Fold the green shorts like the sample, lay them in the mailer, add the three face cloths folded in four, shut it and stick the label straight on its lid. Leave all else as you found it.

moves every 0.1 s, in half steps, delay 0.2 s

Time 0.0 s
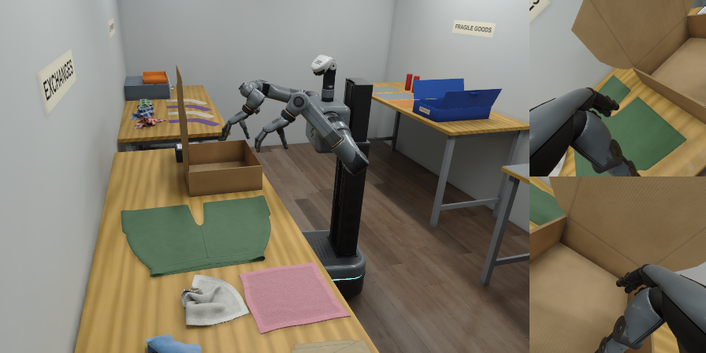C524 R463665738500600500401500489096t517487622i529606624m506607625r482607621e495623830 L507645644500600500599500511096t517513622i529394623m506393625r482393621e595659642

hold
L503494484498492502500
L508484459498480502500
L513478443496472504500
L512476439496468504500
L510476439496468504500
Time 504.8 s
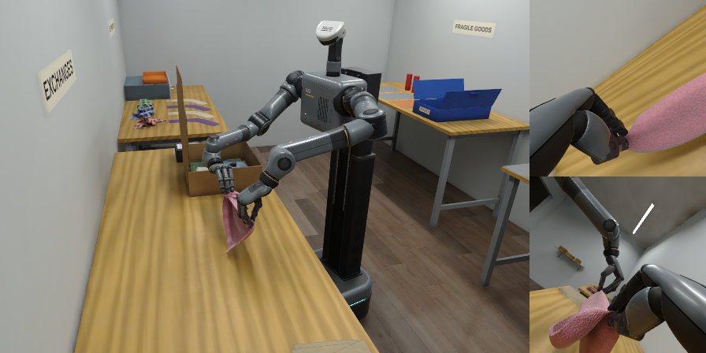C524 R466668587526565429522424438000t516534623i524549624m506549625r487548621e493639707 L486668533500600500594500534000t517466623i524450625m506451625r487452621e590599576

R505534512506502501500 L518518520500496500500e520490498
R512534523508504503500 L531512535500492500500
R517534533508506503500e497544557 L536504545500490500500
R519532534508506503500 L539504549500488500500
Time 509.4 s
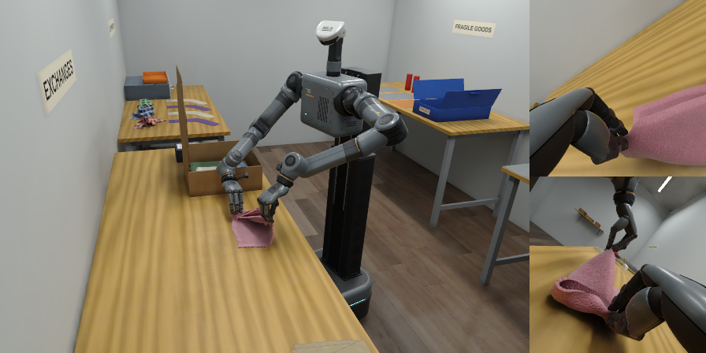C524 R473705617513587452522450416000t516534623i524549624m506549625r487548621e493654738 L501688573500600500584500554000t517466623i524450625m506451625r487453621e605604577

L469520491497506506500
L469520491495506507500
L469522491495506509500
L473526494497504508500
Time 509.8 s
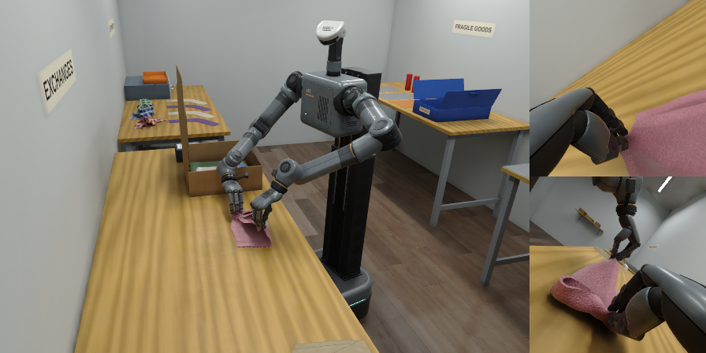C524 R473705617513587452522450416000t516534623i524549624m506549625r487548621e493654738 L493692570495600497586506550000t517466623i524450625m506451625r487453621e600610578

L478530498497504506500
L480530498497504506500
L482530498497502506500
L482532500497502508500
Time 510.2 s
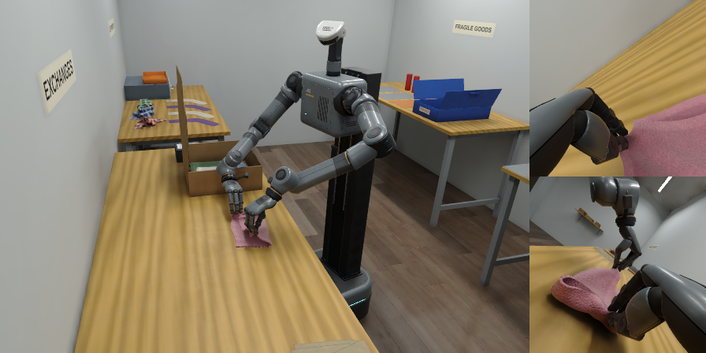C524 R473705617513587452522450416000t516534623i524549624m506549625r487548621e493654738 L487698569490599494588512546000t517466623i524450625m506451625r487453621e597617579

L482528500497504508500
L488518499496502504500
hold
hold
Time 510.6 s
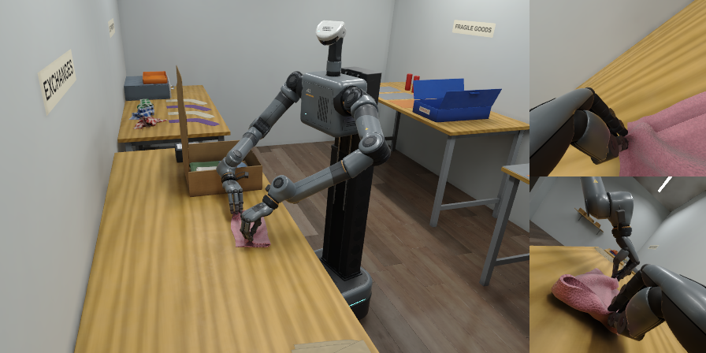C524 R473705617513587452522450416000t516534623i524549624m506549625r487548621e493654738 L483705569485599492588517544000t517466623i524450625m506451625r487453621e595624581

hold
hold
hold
R500502502 L512502499502500498500
R500502504 L522504498503500494500
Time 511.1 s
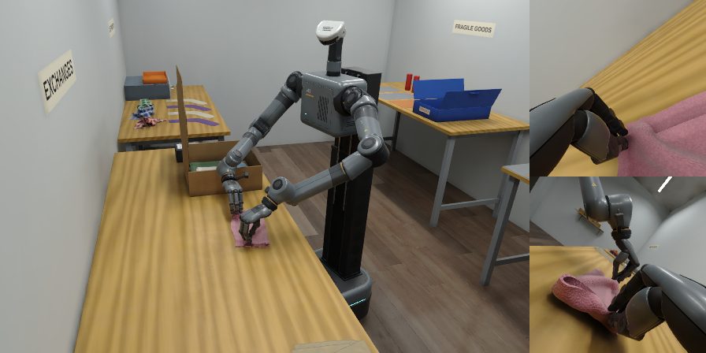C524 R473705617513587452522450416000t516534623i524549624m506549625r487548621e493654738 L483705569484598492588518545000t517466623i524450625m506451625r487453621e595625581

R499502506 L526506496503500494500
R498502504 L524504498503500494500
R498504504 L526506498503500492500
R498502504 L522504496503500494500
